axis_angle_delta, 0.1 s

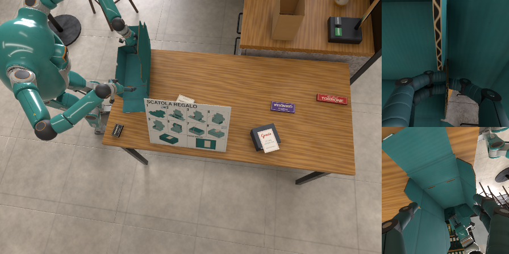R 504 -199 135, 13 56 -82, -93 35 9, 105, tips 0 -62 146, 12 61 147, -12 61 147. L 577 102 40, 32 -4 -95, 9 100 -1, 0, tips 0 10 128, 12 -5 131, -12 -5 129. Base. Camera 943 -912 1364, -6 34 -94, 100 -5 -8

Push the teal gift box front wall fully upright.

right position: -0.5 -1.7 -0.6; rotation: 0.44 -0.55 0.71 9.9; gripper: 10.5; thumb: 0.0 0.1 0.0; index: 0.0 -0.1 0.0; middle: 0.0 0.0 0.0
left position: -0.1 0.0 -0.5; rotation: 0.36 0.93 -0.06 0.5; gripper: 0.1; thumb: 0.0 -1.3 -0.9; index: 0.0 1.4 -1.1; middle: 0.0 1.0 -0.5
base: 0.0 0.0 0.0
